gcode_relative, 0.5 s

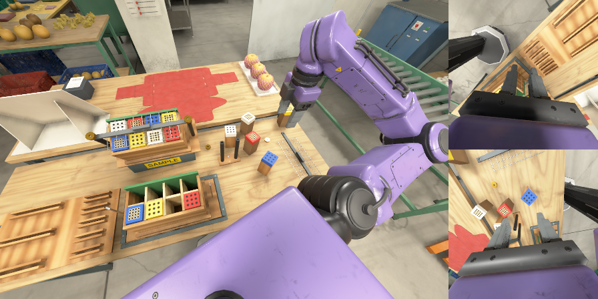R 310 -385 325, 0 1 -100, -94 34 0, 56. L 310 383 323, 0 0 -100, 94 35 0, 26. Base. Head -31 57. Camera 111 -36 665, 47 -28 -83, -51 -86 0

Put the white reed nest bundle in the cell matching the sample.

T1 G91 G1 X30.9 Y-6.3 Z-17.6 A0.0 B0.0 C4.2 S71.5
